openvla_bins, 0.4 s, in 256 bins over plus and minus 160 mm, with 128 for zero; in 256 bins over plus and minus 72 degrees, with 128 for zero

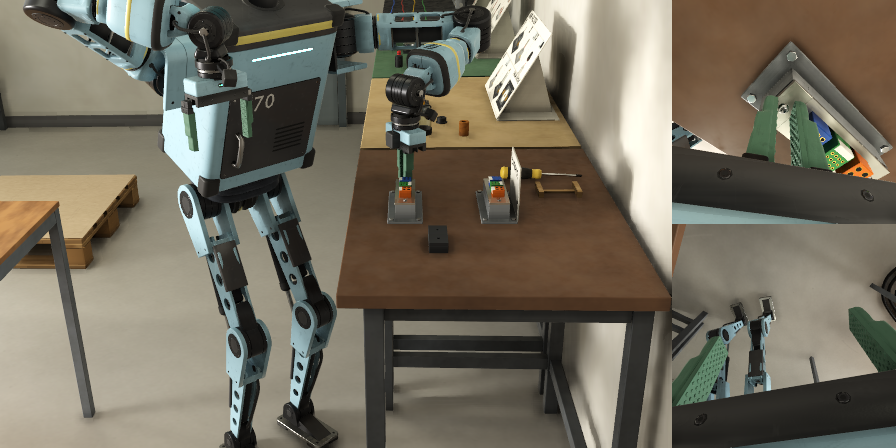R -220 -166 1601, 3 92 40, -77 28 -57, 110. L 166 -117 2005, 3 91 41, 44 35 -83, 13. Base. Camera 758, -3 -92 -40

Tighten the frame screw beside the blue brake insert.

128 128 128 128 128 128 255 128 128 128 129 147 136 0 128 128 128
